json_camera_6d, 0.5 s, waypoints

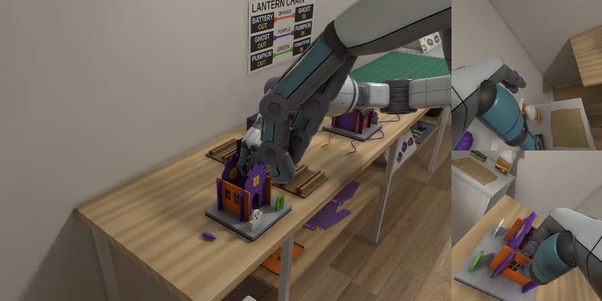R 86 66 1073, -6 92 39, -68 25 -69, 0, tips 21 47 153, 30 68 154, 5 69 154. L 117 11 278, 2 88 47, 94 14 -31, 119, tips 21 14 152, 30 -130 154, 6 -130 154. Base. Camera 667, -2 -88 -47
{"right": {"position": [0.086, 0.066, 1.073], "rotation": [0.730, 0.309, -0.610, -0.681, 0.249, -0.688], "gripper": 0.000, "thumb": [0.021, 0.047, 0.153], "index": [0.030, 0.068, 0.154], "middle": [0.005, 0.069, 0.154]}, "left": {"position": [0.117, 0.011, 0.278], "rotation": [0.342, -0.447, 0.826, 0.939, 0.143, -0.311], "gripper": 0.119, "thumb": [0.021, 0.014, 0.152], "index": [0.030, -0.130, 0.154], "middle": [0.006, -0.130, 0.154]}, "base": [0.000, 0.000, 0.000]}

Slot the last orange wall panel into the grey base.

{"right": {"position": [0.086, 0.067, 1.075], "rotation": [0.730, 0.308, -0.611, -0.681, 0.251, -0.688], "gripper": 0.011, "thumb": [0.021, 0.041, 0.153], "index": [0.030, 0.074, 0.154], "middle": [0.005, 0.075, 0.154]}, "left": {"position": [0.117, 0.011, 0.278], "rotation": [0.342, -0.447, 0.827, 0.940, 0.144, -0.310], "gripper": 0.119, "thumb": [0.021, 0.014, 0.152], "index": [0.030, -0.130, 0.154], "middle": [0.006, -0.130, 0.154]}, "base": [0.000, 0.000, 0.000]}
